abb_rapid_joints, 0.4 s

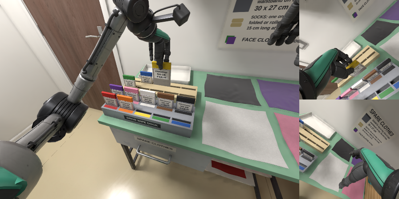R joints 105 41 -52 108 -111 110 -126, 511 -145 1129, 0 0 -100, 100 0 0, 96, tips 15 -12 123, 21 106 124, 4 106 125, -13 107 122, -28 104 102. L joints 74 31 -32 109 43 -104 32, 571 140 1041, 10 0 -100, -98 17 -9, 3, tips 17 -36 124, 25 -55 125, 4 -53 125, -12 -51 122, -28 -52 109. Torso joints 180. Base. Head 20 30. Camera 176 31 1232, 69 30 -66, 33 -94 -7
T_ROB_R: MoveAbsJ [104.6,41.4,-51.8,107.6,-110.9,109.6,-126.0], vmax, fine, tool0;
T_ROB_R: g_MoveTo 96.0;
T_ROB_R: Set_thumb [14.9,-12.0,123.1];
T_ROB_R: Set_index [21.1,105.6,124.2];
T_ROB_R: Set_middle [3.9,106.3,125.3];
T_ROB_R: Set_ring [-12.6,106.7,121.6];
T_ROB_R: Set_little [-28.2,104.3,102.2];
T_ROB_L: MoveAbsJ [74.2,30.7,-31.8,109.1,42.7,-104.0,32.1], vmax, fine, tool0;
T_ROB_L: g_MoveTo 3.5;
T_ROB_L: Set_thumb [16.9,-35.5,124.2];
T_ROB_L: Set_index [24.9,-55.0,125.3];
T_ROB_L: Set_middle [3.9,-53.0,124.9];
T_ROB_L: Set_ring [-11.8,-50.6,122.0];
T_ROB_L: Set_little [-27.7,-51.6,109.0];
Set_torso [180.0];
Set_base [0.0,0.0,0.0];
Set_head [20.0,29.9];

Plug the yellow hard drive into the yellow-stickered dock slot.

T_ROB_R: MoveAbsJ [104.7,41.4,-51.8,107.5,-110.9,109.7,-126.0], vmax, fine, tool0;
T_ROB_L: MoveAbsJ [68.8,51.1,-28.5,125.9,58.8,-100.4,39.2], vmax, fine, tool0;
T_ROB_L: g_MoveTo 0.0;
T_ROB_L: Set_thumb [17.1,-65.3,110.9];
T_ROB_L: Set_index [20.0,-38.0,117.6];
T_ROB_L: Set_middle [4.5,-46.7,121.6];
T_ROB_L: Set_ring [-11.0,-44.4,118.9];
Set_torso [179.1];
Set_base [-0.1,-0.1,0.0];
